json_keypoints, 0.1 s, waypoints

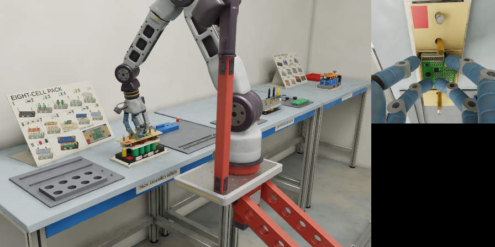R 691 74 974, -2 -18 -98, 100 0 -2, 33, tips 18 -25 146, 18 24 147, -18 8 147, -18 -8 147. Base. Camera -374 989 1430, 64 -72 -29, -74 -67 1
{"arm": {"points": [693.5, 95.0, 1092.2, 664.6, 73.9, 974.7, 717.2, 73.7, 973.6], "thumb": [18.3, -24.8, 146.3], "index": [18.4, 23.8, 146.6], "middle": [-18.4, 8.4, 146.8], "ring": [-18.4, -7.9, 147.0]}, "base": [0.0, 0.0, 0.000]}

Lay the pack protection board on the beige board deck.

{"arm": {"points": [692.7, 94.7, 1091.3, 657.2, 74.0, 973.6, 724.5, 73.7, 972.6], "thumb": [18.3, -31.8, 146.3], "index": [18.4, 30.8, 146.6], "middle": [-18.4, 22.4, 146.8], "ring": [-18.4, -21.9, 147.0]}, "base": [0.0, 0.8, 0.000]}
